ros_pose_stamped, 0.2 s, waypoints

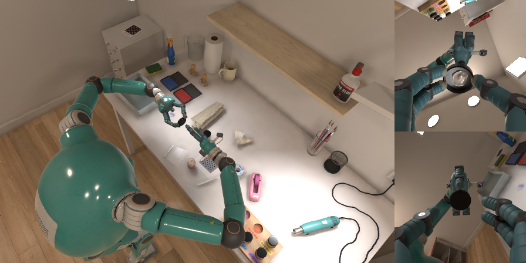R 470 -43 262, 0 100 -1, 51 -1 -86, 57, tips 0 -37 145, 12 37 147, -12 37 147. L 466 33 259, 0 -100 -1, 87 -1 50, 33, tips 0 24 145, 12 -26 146, -12 -26 146. Base. Camera 7 -601 1305, 38 42 -82, 77 -64 3
right_pose: {position: {x: 0.4702, y: -0.0426, z: 0.2618}, orientation: {x: -0.685, y: -0.185, z: -0.186, w: 0.680}}
right_gripper: {position: 0.0569}
right_thumb: {thumb_x: 0.0000, thumb_y: -0.0371, thumb_z: 0.1453}
right_index: {index_x: 0.0115, index_y: 0.0369, index_z: 0.1468}
right_middle: {middle_x: -0.0115, middle_y: 0.0368, middle_z: 0.1465}
left_pose: {position: {x: 0.4665, y: 0.0326, z: 0.2588}, orientation: {x: 0.615, y: 0.354, z: -0.353, w: 0.609}}
left_gripper: {position: 0.0333}
left_thumb: {thumb_x: 0.0000, thumb_y: 0.0245, thumb_z: 0.1447}
left_index: {index_x: 0.0115, index_y: -0.0257, index_z: 0.1463}
left_middle: {middle_x: -0.0115, middle_y: -0.0262, middle_z: 0.1463}
base: {forward: 0.0000, left: 0.0000, turn_left: 0.000}

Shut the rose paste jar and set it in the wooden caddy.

right_pose: {position: {x: 0.4699, y: -0.0355, z: 0.2618}, orientation: {x: -0.685, y: -0.184, z: -0.187, w: 0.680}}
right_gripper: {position: 0.0571}
right_thumb: {thumb_x: 0.0000, thumb_y: -0.0366, thumb_z: 0.1453}
right_index: {index_x: 0.0115, index_y: 0.0362, index_z: 0.1467}
right_middle: {middle_x: -0.0115, middle_y: 0.0372, middle_z: 0.1467}
left_pose: {position: {x: 0.4662, y: 0.0319, z: 0.2586}, orientation: {x: 0.613, y: 0.354, z: -0.356, w: 0.611}}
left_gripper: {position: 0.0184}
left_thumb: {thumb_x: 0.0000, thumb_y: 0.0041, thumb_z: 0.1365}
left_index: {index_x: 0.0115, index_y: -0.0100, index_z: 0.1416}
left_middle: {middle_x: -0.0115, middle_y: -0.0084, middle_z: 0.1413}
base: {forward: 0.0000, left: -0.0001, turn_left: 0.000}
